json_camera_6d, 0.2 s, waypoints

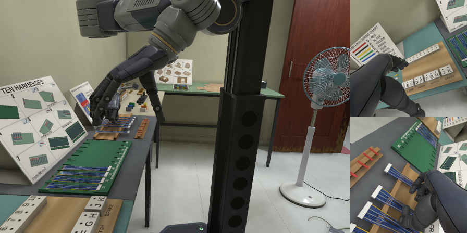R -292 30 1171, -5 96 28, 1 28 -96, 16, tips 17 25 107, 17 69 108, 6 43 74, -10 40 66, -21 39 60. L -87 0 465, -4 96 28, 98 -1 19, 96, tips 15 12 123, 21 -106 124, 4 -106 125, -13 -107 122, -28 -104 102. Base. Camera 411, 4 -96 -28
{"right": {"position": [-0.292, 0.030, 1.171], "rotation": [0.999, 0.044, 0.027, 0.013, 0.279, -0.960], "gripper": 0.016, "thumb": [0.017, 0.025, 0.107], "index": [0.017, 0.069, 0.108], "middle": [0.006, 0.043, 0.074], "ring": [-0.010, 0.040, 0.066], "little": [-0.021, 0.039, 0.060]}, "left": {"position": [-0.087, 0.000, 0.465], "rotation": [-0.189, -0.286, 0.939, 0.981, -0.014, 0.194], "gripper": 0.096, "thumb": [0.015, 0.012, 0.123], "index": [0.021, -0.106, 0.124], "middle": [0.004, -0.106, 0.125], "ring": [-0.013, -0.107, 0.122], "little": [-0.028, -0.104, 0.102]}, "base": [0.000, 0.000, 0.000]}

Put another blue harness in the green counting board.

{"right": {"position": [-0.292, 0.016, 1.222], "rotation": [0.999, 0.041, 0.027, 0.014, 0.282, -0.959], "gripper": 0.016, "thumb": [0.017, 0.024, 0.107], "index": [0.017, 0.068, 0.108], "middle": [0.006, 0.043, 0.074], "ring": [-0.010, 0.041, 0.065], "little": [-0.021, 0.039, 0.060]}, "left": {"position": [-0.087, 0.000, 0.465], "rotation": [-0.189, -0.287, 0.939, 0.981, -0.013, 0.193], "gripper": 0.096, "thumb": [0.015, 0.012, 0.123], "index": [0.021, -0.106, 0.124], "middle": [0.004, -0.106, 0.125], "ring": [-0.013, -0.107, 0.122], "little": [-0.028, -0.104, 0.102]}, "base": [0.000, 0.000, 0.000]}
